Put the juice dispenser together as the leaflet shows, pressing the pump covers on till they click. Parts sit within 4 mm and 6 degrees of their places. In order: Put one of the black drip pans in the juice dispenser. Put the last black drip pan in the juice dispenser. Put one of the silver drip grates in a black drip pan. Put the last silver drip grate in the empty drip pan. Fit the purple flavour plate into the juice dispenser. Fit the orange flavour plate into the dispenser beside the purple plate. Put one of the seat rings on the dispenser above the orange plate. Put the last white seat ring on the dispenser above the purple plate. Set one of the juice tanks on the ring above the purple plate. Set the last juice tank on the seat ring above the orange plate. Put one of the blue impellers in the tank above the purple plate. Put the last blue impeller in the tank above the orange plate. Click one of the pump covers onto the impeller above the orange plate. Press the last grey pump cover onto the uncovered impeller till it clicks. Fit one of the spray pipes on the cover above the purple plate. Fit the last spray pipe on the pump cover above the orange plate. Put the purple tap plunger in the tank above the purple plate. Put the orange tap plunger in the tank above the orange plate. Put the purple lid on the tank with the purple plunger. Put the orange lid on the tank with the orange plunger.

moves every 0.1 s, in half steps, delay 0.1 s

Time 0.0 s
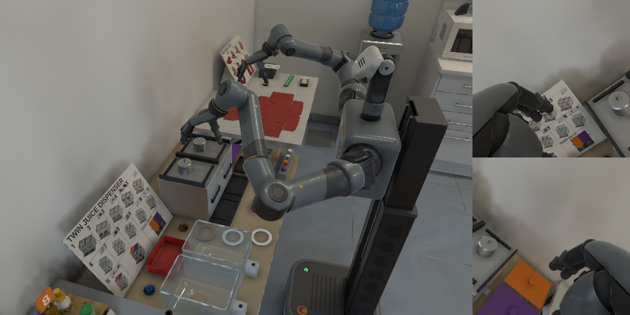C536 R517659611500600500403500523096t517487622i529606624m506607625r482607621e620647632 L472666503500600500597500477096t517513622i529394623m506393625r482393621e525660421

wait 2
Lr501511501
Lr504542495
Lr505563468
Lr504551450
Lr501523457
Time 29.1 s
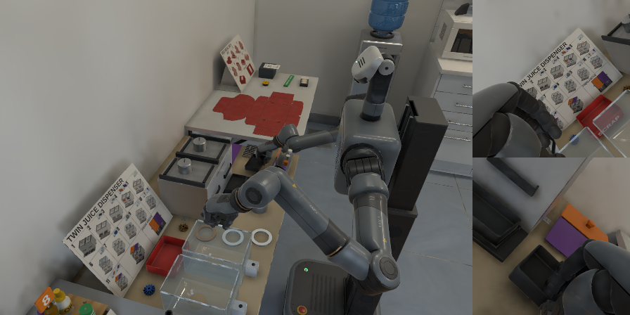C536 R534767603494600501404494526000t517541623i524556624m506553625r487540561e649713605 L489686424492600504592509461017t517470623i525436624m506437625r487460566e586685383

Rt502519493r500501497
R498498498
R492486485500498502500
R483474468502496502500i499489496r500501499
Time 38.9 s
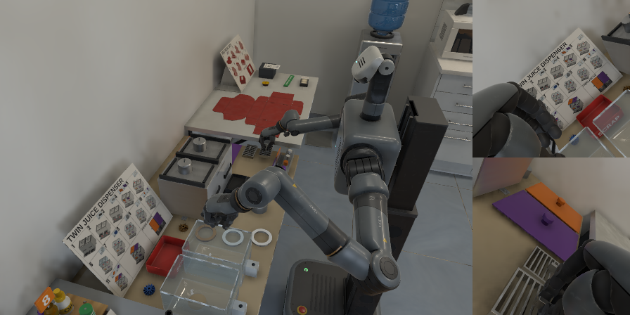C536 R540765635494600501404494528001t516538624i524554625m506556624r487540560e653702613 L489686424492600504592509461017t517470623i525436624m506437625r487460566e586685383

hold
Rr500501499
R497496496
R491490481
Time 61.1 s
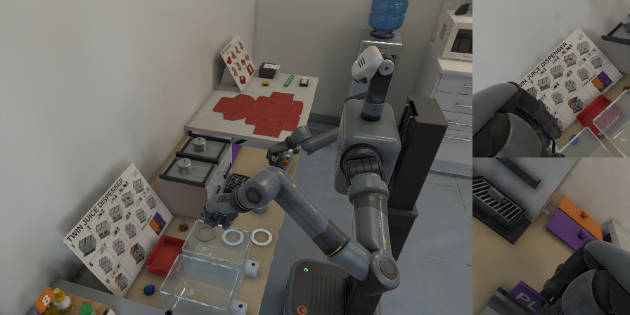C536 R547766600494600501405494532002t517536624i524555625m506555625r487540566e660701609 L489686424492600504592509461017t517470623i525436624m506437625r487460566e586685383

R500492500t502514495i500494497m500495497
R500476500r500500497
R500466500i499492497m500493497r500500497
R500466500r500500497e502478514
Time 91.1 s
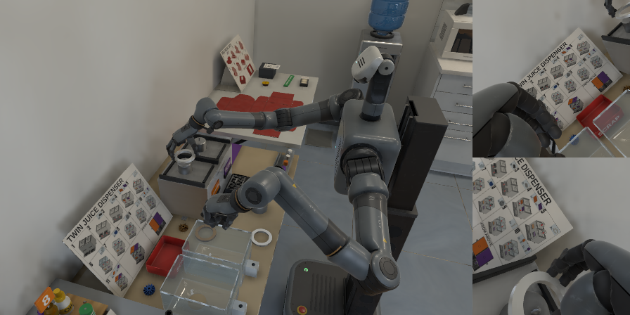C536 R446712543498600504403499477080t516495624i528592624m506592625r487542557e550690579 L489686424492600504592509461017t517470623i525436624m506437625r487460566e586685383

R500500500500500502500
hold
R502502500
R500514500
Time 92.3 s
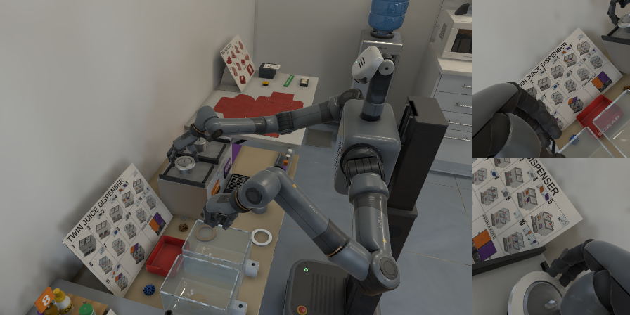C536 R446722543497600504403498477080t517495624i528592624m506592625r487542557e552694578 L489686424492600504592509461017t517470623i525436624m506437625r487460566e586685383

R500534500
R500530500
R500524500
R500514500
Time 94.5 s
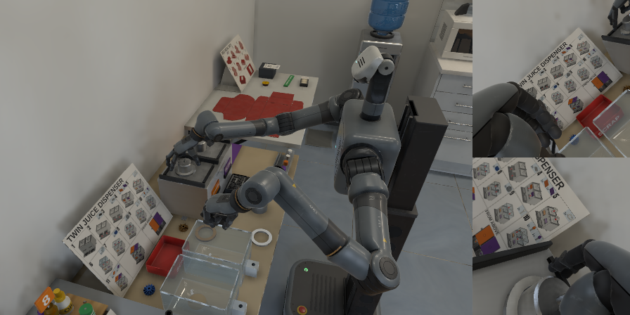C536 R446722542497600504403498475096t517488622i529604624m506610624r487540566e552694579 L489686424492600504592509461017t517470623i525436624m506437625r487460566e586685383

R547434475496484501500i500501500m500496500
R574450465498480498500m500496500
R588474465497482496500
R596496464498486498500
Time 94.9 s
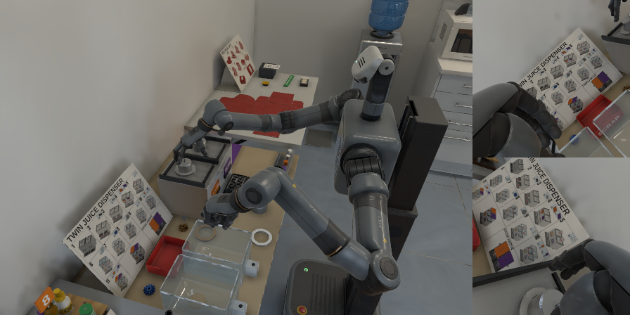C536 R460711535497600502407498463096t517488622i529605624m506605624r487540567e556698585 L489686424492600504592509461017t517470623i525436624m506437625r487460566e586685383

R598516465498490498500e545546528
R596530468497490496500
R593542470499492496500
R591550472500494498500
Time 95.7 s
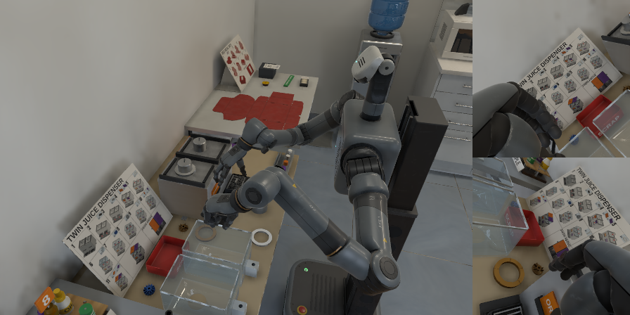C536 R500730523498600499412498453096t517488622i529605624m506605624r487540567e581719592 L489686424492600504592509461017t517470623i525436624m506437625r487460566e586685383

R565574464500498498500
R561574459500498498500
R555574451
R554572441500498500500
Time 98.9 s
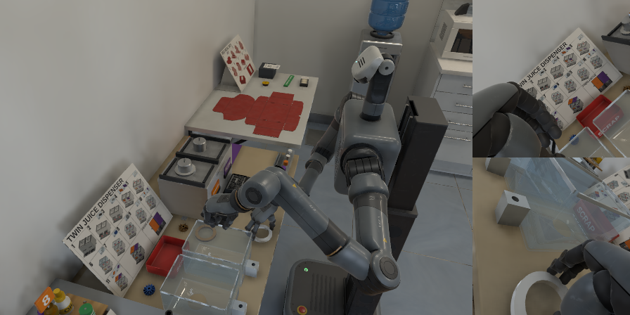C536 R527769492499600499412499452080t517500624i528596625m506596625r487540559e599732578 L489686424492600504592509461017t517470623i525436624m506437625r487460566e586685383

hold
hold
R490488512r500501499
R476474528500502500500
R464458542500506500500
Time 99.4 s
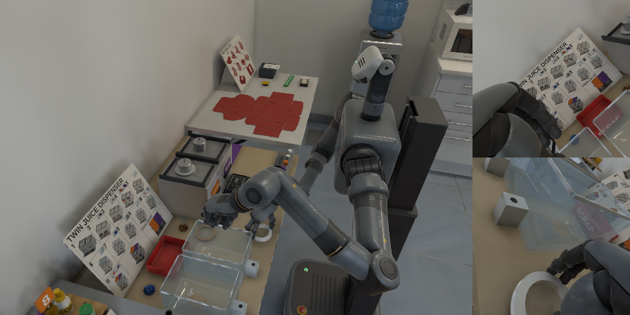C536 R525767493499600499412499452080t517500624i528596625m506596625r487542558e598731579 L489686424492600504592509461017t517470623i525436624m506437625r487460566e586685383

R455444549500508500500r500501499
R452432556500506500500
R454426557500506500500
R456424557
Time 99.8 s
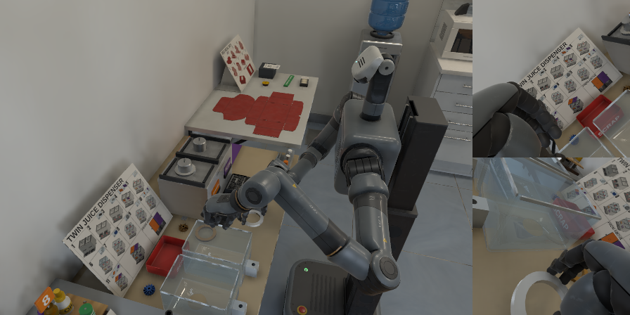C536 R517756503499600499410499456080t517500624i528596625m506596625r486543557e594729583 L489686424492600504592509461017t517470623i525436624m506437625r487460566e586685383

R456422559502504500500
R457424561502504500500
R457424561500504500500
R455428563500504500500
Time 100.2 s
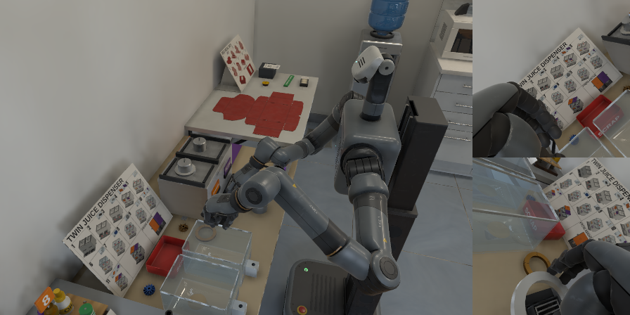C536 R506737518499600499409499459080t517500624i528596625m506596625r486543557e585723588 L489686424492600504592509461017t517470623i525436624m506437625r487460566e586685383

R453432566502504500500
R450438570502504500500
R446444575500504502500
R445452577500504502500
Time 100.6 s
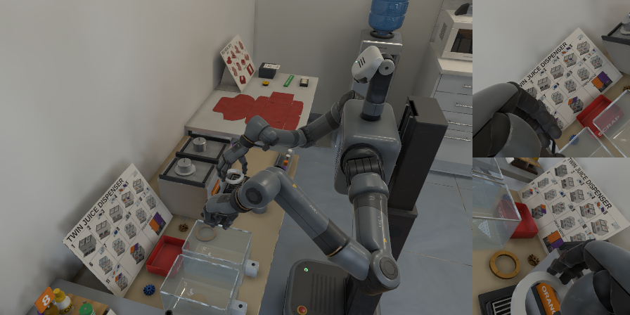C536 R496724531499600500408499462080t517500624i528596625m506596625r486543557e580718592 L489686424492600504592509461017t517470623i525436624m506437625r487460566e586685383

R443456579500504500500
R441460580500504500500
R441466580
R439470582502504502500
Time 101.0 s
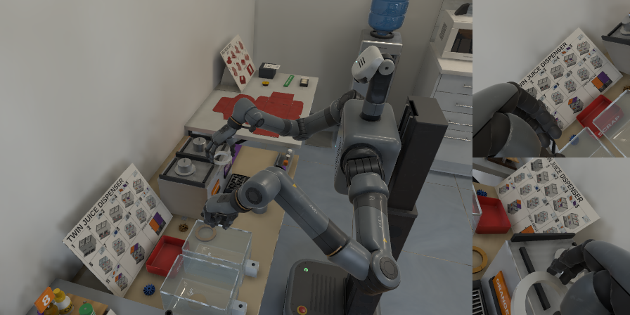C536 R482713550499600500407499464080t517500624i528596625m506596625r486543557e572709597 L489686424492600504592509461017t517470623i525436624m506437625r487460566e586685383

R439474582
R440478584500506502500
R440484584500508500500
R445498577500508500500
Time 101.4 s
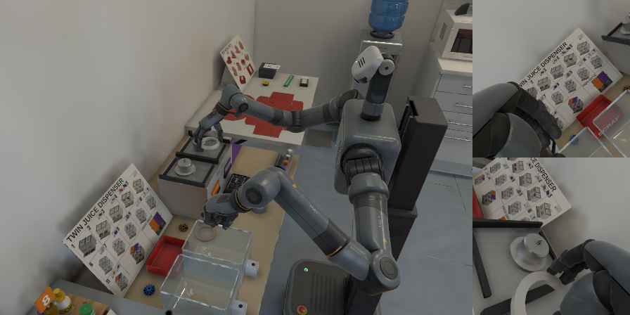C536 R470709566499600500406499467080t517500624i528596625m506596625r486543557e568703599 L489686424492600504592509461017t517470623i525436624m506437625r487460566e586685383

R453510568500510502500
R467520549502512502500
R478522532502510502500
R490514514
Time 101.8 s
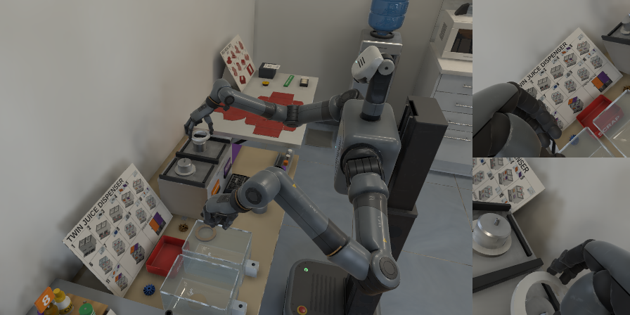C536 R459711582499600501403499475080t517500624i528596625m506596625r486543557e564697600 L489686424492600504592509461017t517470623i525436624m506437625r487460566e586685383

hold
hold
hold
hold
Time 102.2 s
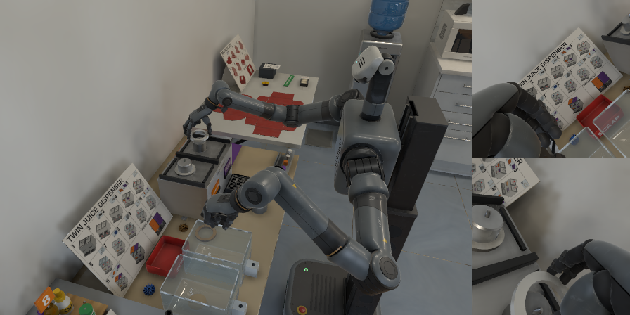C536 R458712583499600501403499476080t517500624i528596625m506596625r486543556e564697600 L489686424492600504592509461017t517470623i525436624m506437625r487460566e586685383

hold
R500512500
R500524500
R502526500500500498500
R502520500
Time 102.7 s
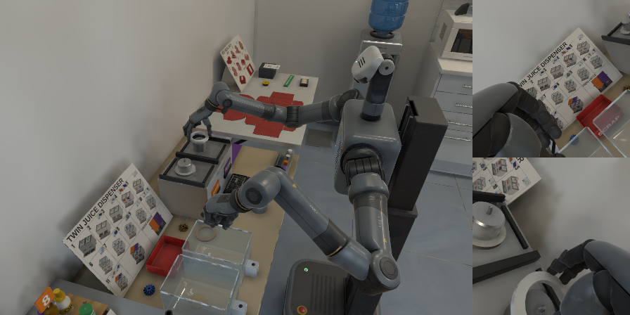C536 R458715583499600501403499476080t517500624i528596625m506596625r486543556e565699599 L489686424492600504592509461017t517470623i525436624m506437625r487460566e586685383

R500516500
R500516500
R500520500
R500528500
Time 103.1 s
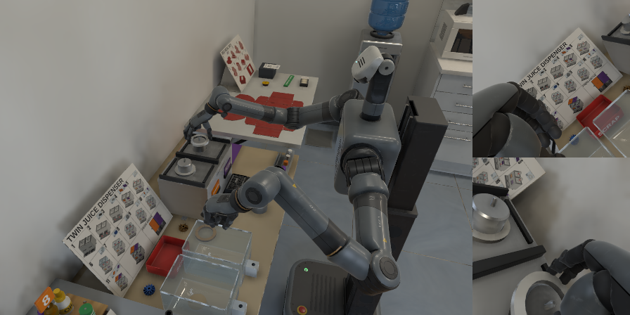C536 R458719583499600501403500476080t517500624i528596625m506596625r486543556e565699599 L489686424492600504592509461017t517470623i525436624m506437625r487460566e586685383

R502534502
R502534500
R500530500
R500524500
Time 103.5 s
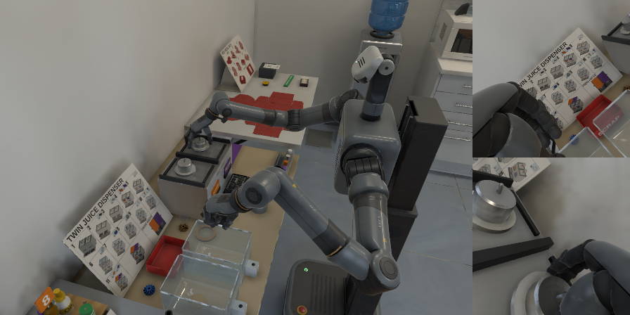C536 R458726583499600501403500476080t517500624i528596625m506596625r486543556e567703598 L489686424492600504592509461017t517470623i525436624m506437625r487460566e586685383

R500512500
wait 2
Rt501507500i500496500m500496500
Rt500499500i500499500m500499500
Ri500501500m500501500
Rt500499501i500502501m500502500
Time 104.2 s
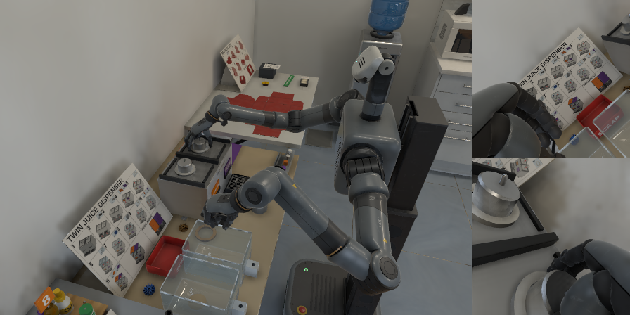C536 R458729583499600501403499476081t517499624i528596625m506596625r486543557e567703598 L489686424492600504592509461017t517470623i525436624m506437625r487460566e586685383

Rt500499500i500503500m500503500
Rt500498500i500502500m500503500
Rt500497500m500504500
Li500499501
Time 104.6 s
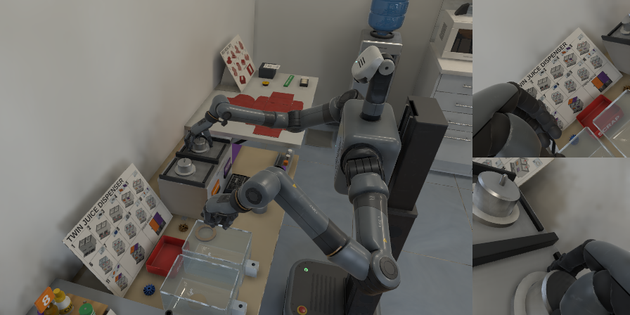C536 R458729583499600501403500476087t517496624i528598626m506600625r486543557e567703598 L489686424492600504592509461017t517470623i525436624m506437625r487460566e586685383

Rt500499500m500501500 Lt500507502i501491503m500495501r500501503
Lt500522503i502476503m500482503r500501519
Lt500535500i503466499m500470502r499479546
Lt500534496i503469496m500468500r496444550
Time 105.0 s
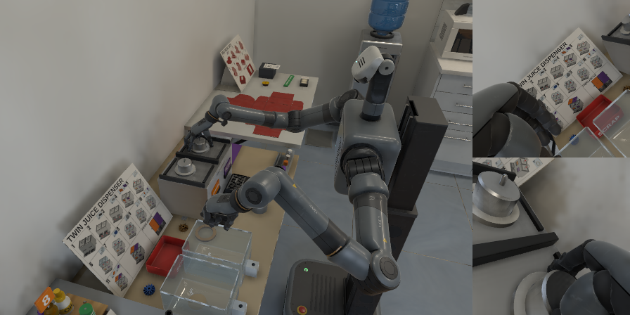C536 R458729583499600501403500476090t517494624i528600626m506602625r486543557e567703598 L489686424492600504592509461045t517484626i527419628m506425627r487462579e586685383

Li502481496m500477498r495440533
Lt500511497m500485497r496454508
Lr498482498
Lr499491498
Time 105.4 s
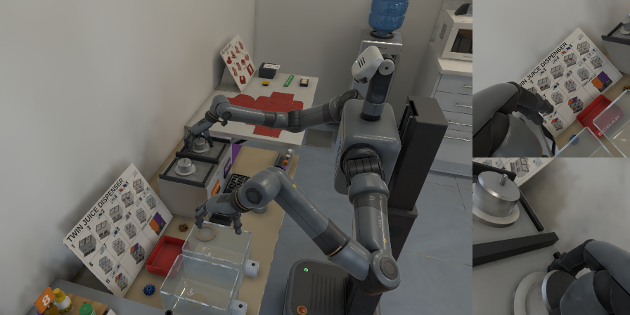C536 R458729583499600501403500476090t517494624i528600626m506602625r486543557e567703598 L489686424492600504592509461096t517512622i529394624m506395625r483399623e586685383

R502498500 L500502500t500491502i500503501m500502500r500500499
R502482500 L499516494t500488502i499508501m500509500r501507500
R500464502 L498534488t500489501i499511501m500512500r501511500
R501440508t500499500i500501500m500501500r500499503 L500542486t500489500i499512500m500512500r501511500
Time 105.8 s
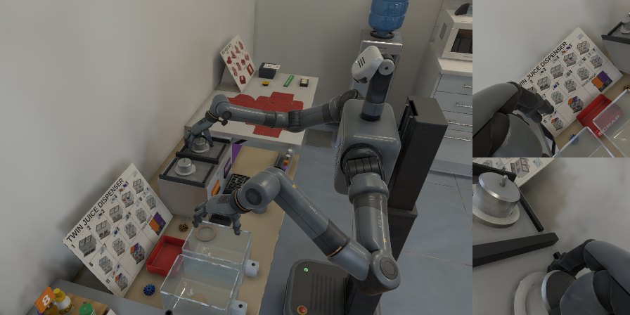C536 R458727583500600501403500476090t517494624i528600626m506602625r486543557e567703598 L489687424492600503592509461091t517505624i529398625m506397625r482398621e587685383

R507428519t500498499i500502499r500499505 L500544484t500489500i499511500m500512500r501511500
R527428543t500497499r500499505 L500544484t500488500i499511500m500512500r501511500
R552440561498502500500i500503499m500501500r500499505 L500544486t500486500i499511500m500512500r501511500
R571458568r500499505 L500544488500498500500t500488500i499511500m500512500r501511500
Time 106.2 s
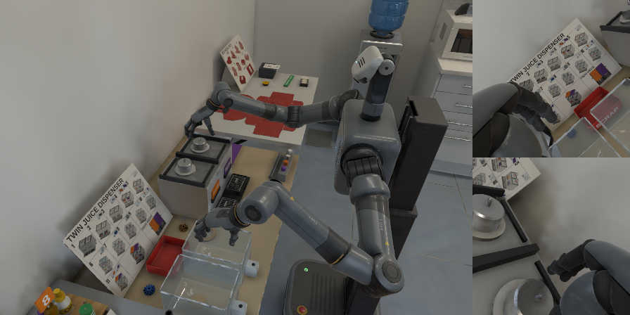C536 R461713588499600501403500476092t517492623i528598626m506602625r487542561e567698602 L488697420492600504592509461062t517492624i527414625m506413625r484413621e591690385

R583476569500502500500t500499500r500499504e564510551 L500542488500498502500t500490500i499511500m500512500r501512500
R589486566500502500500 L502544486t500496500m500507500
R590490563500502500500 L504546485500498502500t500497499i500503499m500501499r501507500
R592492561500504500500 L504546489501496504500t500501500i500503500m500502500r500502500
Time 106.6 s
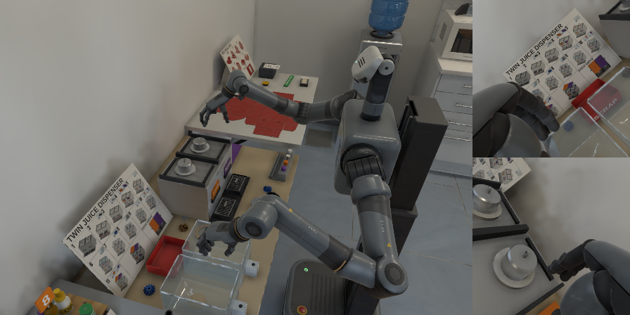C536 R478706603498600500403498478094t516491623i528600625m506603625r487540566e581701613 L488707417491600504592509462036t517479624i526427625m506427625r485426621e595694386

R594492561498506500500 L507546491503496504500t500497500i500503500m500504500r500503500
R596488559498510500500 L511542492503496504500t500498500i500501500m500501500
R595482555498514502500 L513544494501494504500t501489498i500506499m500502499
R596474548498516502500 L516544496501494506500t500499500i500501500m500501500
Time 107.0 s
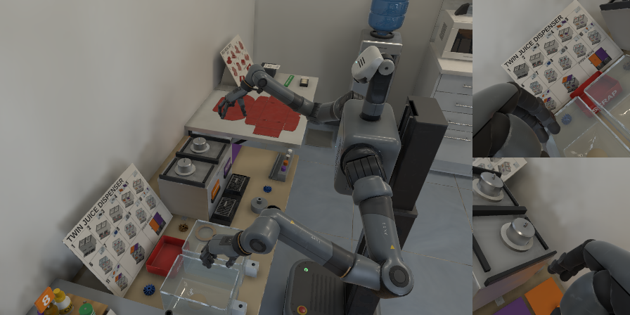C536 R498704616497600500402497483094t517491623i528600625m506603625r487540566e599704619 L490717415489599505593512464031t517477624i526430625m506430624r485430621e601698389

R597464542498518502500 L518546495503496506500t500494499i500504499m500503500
R595456538500518502500 L520542497501496504500t499503501i500499501m500501501
R592452535500516502500 L520542497501494504500
R586454534498514502500 L522544499503494504500
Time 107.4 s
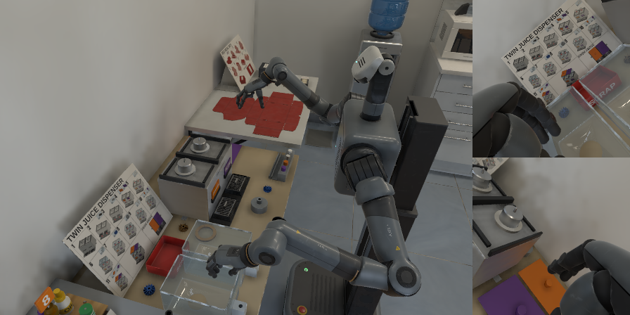C536 R519696626494600500400494495094t517491623i528600625m506603625r487540566e614706620 L494726414485599505593516468024t517472623i525433624m506431624r485431621e609703393

R575460529498512502500 L522540499501496504500i500499500
R560468523500508500500e531494504 L520536501501496504500
R541478516500506500500e534484509 L516528500501496504500
R520488509e523486507 L510516501
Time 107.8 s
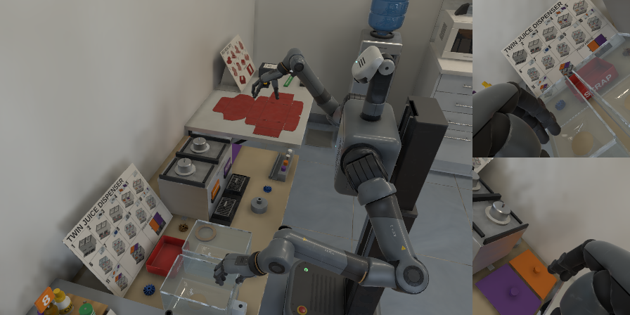C536 R537686632491600501400491505094t517491623i528600625m506603625r487540566e625706620 L499736414481598506594520472028t516475624i526431625m506431625r485431621e618707398

R507496503 L504506499
hold
hold
hold
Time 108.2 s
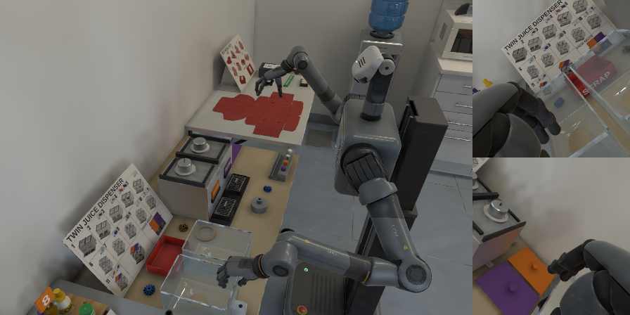C536 R538685633491600500401491506094t517491623i528600625m506603625r487540566e626705621 L500738414481598506594520473028t516475624i526431625m506431625r485431621e619706399

hold
L500518500
L498536500500500502500
L498542500
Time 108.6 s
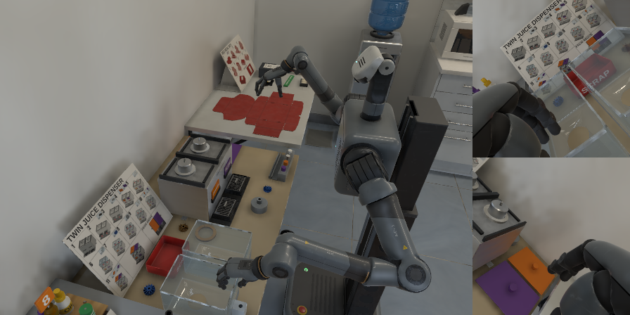C536 R538686633491600500401491506094t517491623i528600625m506603625r487540566e626705621 L499741414480598506594521473028t516475624i526431625m506431625r485431621e619707400

L498544500
L500542500
L500542500t500497500i500504500m500503500r500504500
L500542500t500495500i499506500m500506500r501506500
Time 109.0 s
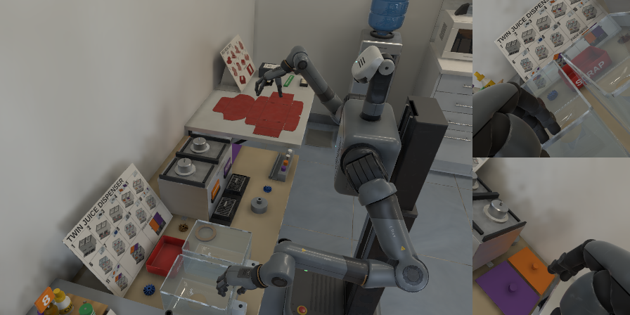C536 R538686633491600500401491506094t517491623i528600625m506603625r487540566e626705621 L499751414480598506594521473027t516475624i525432625m506432625r486432621e620710402

L500542500t500495500i499506500r501506500
L500538500t500495500i499506500m500506500r501506500
L500532500t500496500i499506500m500506500r501506500
L500518500t500496500i499507500m500506500r501506500
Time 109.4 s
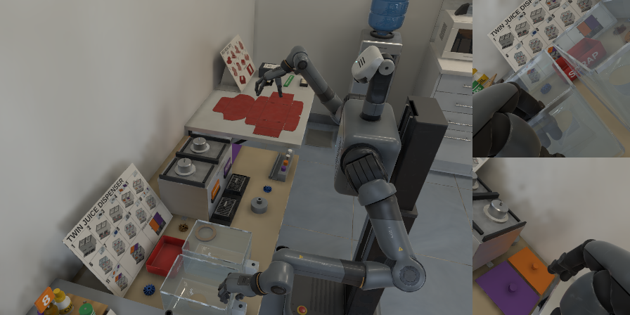C536 R538686633491600500401491506094t517491623i528600625m506603625r487540566e626705621 L499759414480598506594521473013t517468624i525440625m506439625r486440621e619712404

Lt500495500i499507500m500506500r501506499
Lt500495500i499507500m500506500r501506499
Lt500497500m500506499r500505500
Lt501490497i499507497m500502498r500505500
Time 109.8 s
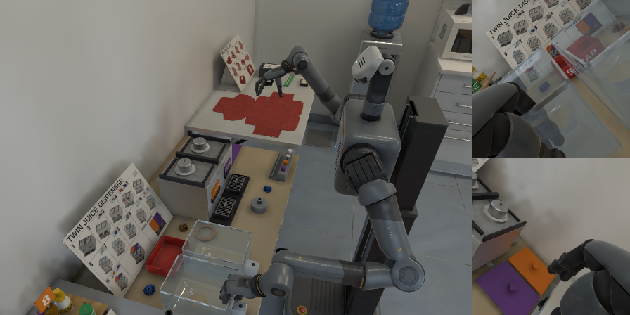C536 R538686633491600500401491506094t517491623i528600625m506603625r487540566e626705621 L499760414480598506594521473002t516465624i524447626m506447625r487447621e619712404

Lt503476489i499514492m500505496r500503499
Lt506462479i498520488m500509494r501507497
Lt506461477i498522487r501508496
Li498524487m500511495
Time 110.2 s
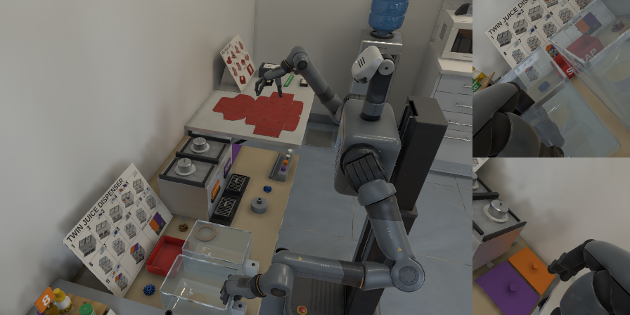C536 R538686633491600500401491506094t517491623i528600625m506603625r487540566e626705621 L499760414480598506594521473000t516461622i524448624m506448623r487448621e619712404

hold
R500500500 L500496500502498500500
hold
L500496500
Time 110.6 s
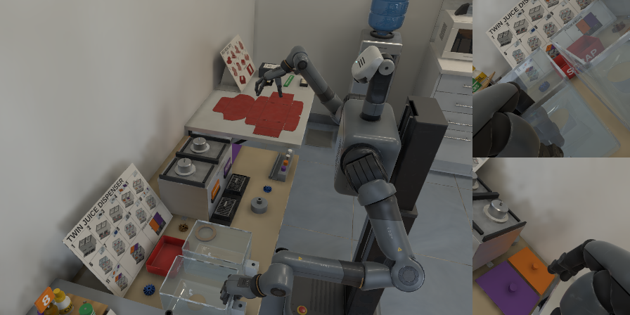C536 R538686633491600500401491506094t517491623i528600625m506603625r487540566e626705621 L499760414480598506594521473000t516461622i524448624m506448624r487448621e619712404

hold
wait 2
L502482500
L502466500
L500462500
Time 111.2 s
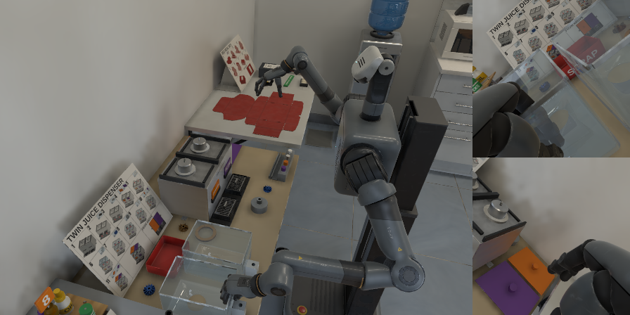C536 R538686633491600500401491506094t517491623i528600625m506603625r487540566e626705621 L499758414480598506594521473000t516461622i524448624m506448624r487448621e620711403

L500466500
L500478502
L500488500
hold
